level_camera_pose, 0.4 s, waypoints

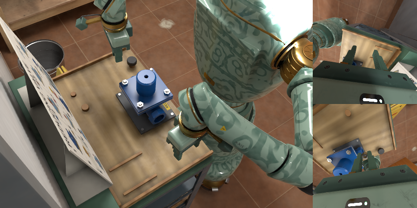R -84 719 623, 0 100 0, -37 0 93, 16. L 110 737 334, 1 100 -1, -78 0 -62, 50. Base. Camera 898, 4 84 53, 100 -4 0
R479680406500600500463500593016 L527684334501600499422500438050 B500500500

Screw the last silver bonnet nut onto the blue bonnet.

R497669402500600500431500573000
